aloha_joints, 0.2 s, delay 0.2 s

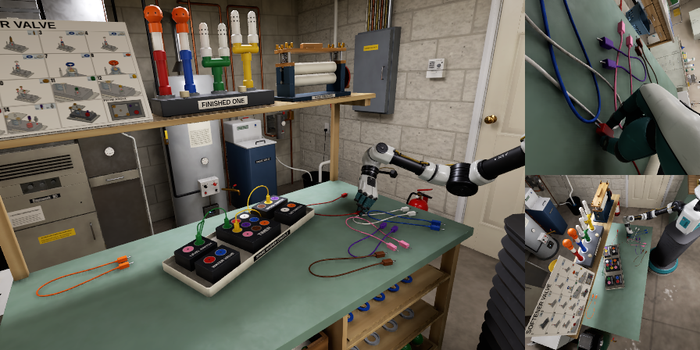R joints 29 41 86 82 -96 -101, 507 -369 17, 41 8 -91, -19 98 0, 3, tips 15 33 125, 16 58 127, 6 44 70, -10 41 63, -21 40 56. Torso joints 326. Base. Camera 621 731 547, 23 -92 -32, -97 -22 -6
[0.499, 0.721, 1.499, 1.428, -1.682, -1.764, 0.03, 0.015, 0.033, 0.125, 0.016, 0.058, 0.127, 0.006, 0.044, 0.070, -0.010, 0.041, 0.063, -0.021, 0.040, 0.056, 0.326, 0.000, 0.000, 0.000]

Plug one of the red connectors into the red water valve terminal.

[0.482, 0.767, 1.596, 1.480, -1.673, -1.627, 0.00, 0.016, 0.039, 0.123, 0.017, 0.051, 0.125, 0.006, 0.043, 0.070, -0.010, 0.041, 0.063, -0.021, 0.040, 0.056, 0.326, 0.000, 0.000, 0.000]
